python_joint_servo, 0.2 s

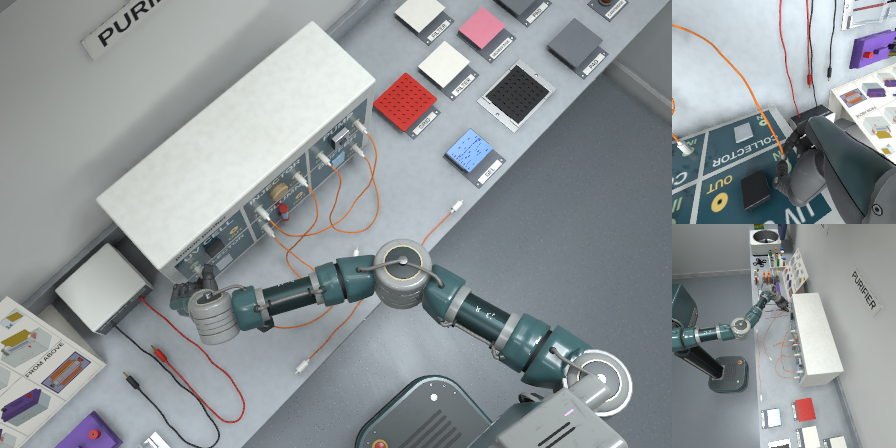R joints 79 -11 -84 55 46 -75 -57, 663 177 197, 74 -46 -49, -7 67 -74, 3, tips 18 33 107, 19 57 108, 6 46 62, -10 43 56, -22 42 51. Torso joints 794. Base. Camera 292 161 1483, 20 -19 -96, -66 -76 1
arm.servo_j([1.373, -0.196, -1.470, 0.962, 0.802, -1.305, -0.988])
arm.gripper.move(0.003)
arm.move_thumb(0.018, 0.033, 0.107)
arm.move_index(0.019, 0.057, 0.108)
arm.move_middle(0.006, 0.046, 0.062)
arm.move_ring(-0.010, 0.043, 0.056)
arm.move_little(-0.022, 0.042, 0.051)
torso.move(0.794)
base.move(0.000, 0.000, 0.000)

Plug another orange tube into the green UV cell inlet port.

arm.servo_j([1.373, -0.197, -1.469, 0.956, 0.802, -1.303, -0.991])
arm.gripper.move(0.000)
arm.move_thumb(0.021, 0.058, 0.091)
arm.move_index(0.025, 0.033, 0.088)
